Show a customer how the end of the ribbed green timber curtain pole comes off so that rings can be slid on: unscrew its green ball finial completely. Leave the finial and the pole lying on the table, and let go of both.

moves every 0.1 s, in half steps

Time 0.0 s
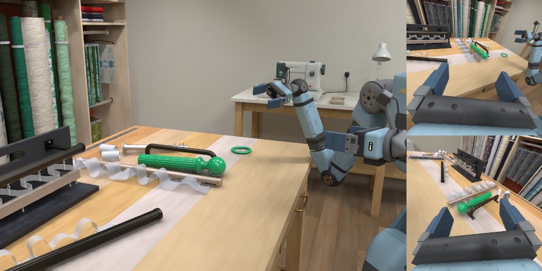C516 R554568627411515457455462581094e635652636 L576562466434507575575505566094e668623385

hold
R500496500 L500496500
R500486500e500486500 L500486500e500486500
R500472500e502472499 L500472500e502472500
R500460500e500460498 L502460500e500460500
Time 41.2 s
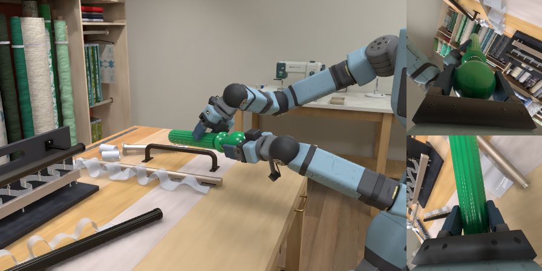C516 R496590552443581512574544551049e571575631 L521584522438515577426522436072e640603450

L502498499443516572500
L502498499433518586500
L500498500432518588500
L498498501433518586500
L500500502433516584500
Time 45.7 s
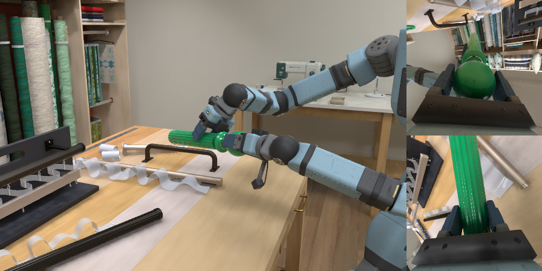C516 R496590552443582512574544551049e571575631 L521583522438515577424468444072e637599443

L505498497567486416500
L505498497561488421500
L505498497539492452500
L505498497514498485500
L503498497502502499500
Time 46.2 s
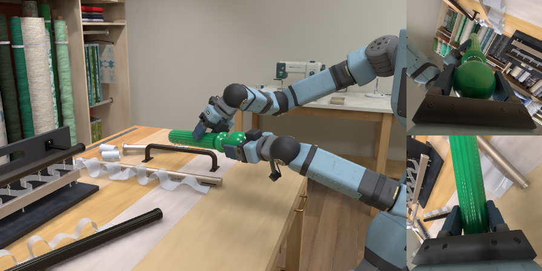C516 R496590552443581513574544551049e571575631 L521583522438515577428526436072e640603449

L503496497
L503496497494504507512
L502496499470508538500
L502498499446514569500
L502498499436518583500
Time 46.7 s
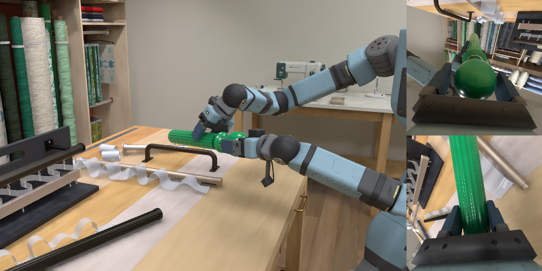C516 R496590553443581513574544551049e571575631 L521583522438515577422492438084e639601446

L500500500433518586500
L500500502433518586500
L500500502433516584500
L500500502433516584500
L500500502433516584500
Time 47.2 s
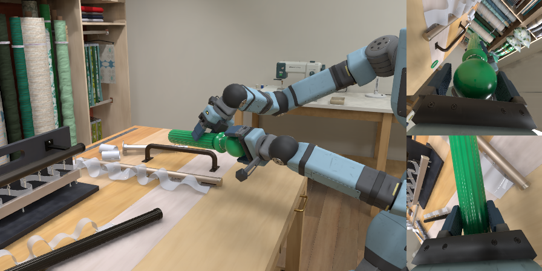C516 R496590552443581513574544551049e571575631 L521583522438515577465407490084e635596438

L500500502433516584500
L500498500433516584500
L500498498433516584500
L502498500433518586500
L502500500433518586500
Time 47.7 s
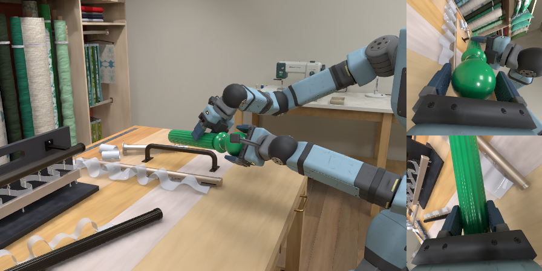C516 R496590552443581513574544551049e571575631 L521583522439515578544425549084e632591432

L500500500433516584500
L500498500433516584500
L500500500433516584500
L502500499433516584500
L502498500433516584500
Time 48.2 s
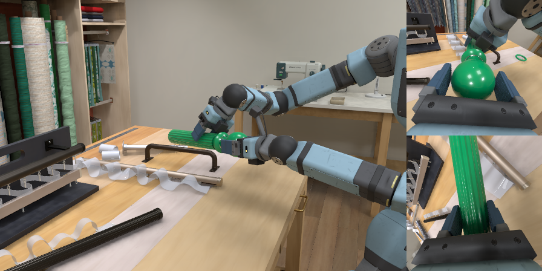C516 R496590552443581513574544551049e571575631 L521583522438515577578518560084e631588429

L500498500433516584500
L500500500433516584500
L500500500433518584500
L502500500433518584500
L502500499433516584500
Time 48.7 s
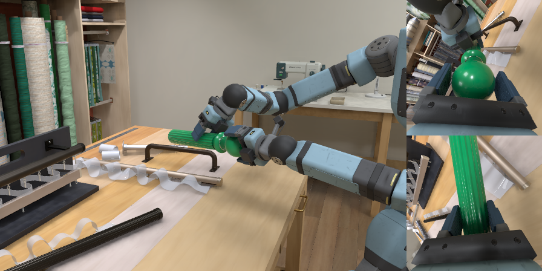C516 R496590552443581513574544551049e571575631 L521583522438515577536593510084e629585427

L500498498443514572460
L500498500490502514460
L500500500542490449460
L502500500563486421500
L502500500567484416500e504510507
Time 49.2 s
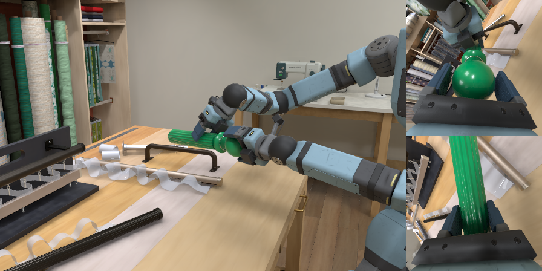C516 R496590552443581513574544551049e571575631 L521583522438515577553580527084e630585427

L502500500567484416500
L500498500567484416500
L502498500567484416460
L502500500567484416490
L502500500567484416490
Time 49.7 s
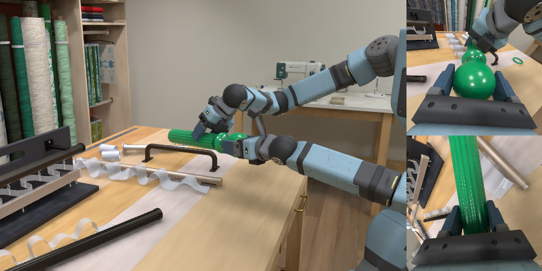C516 R496590552443581513574544551049e571575631 L521583522438515577577490563072e631588429

L502500500567484416490
L502500500565484415500e507514512
L502500500565484415500
L502500500567484416500
L502500500567484416500
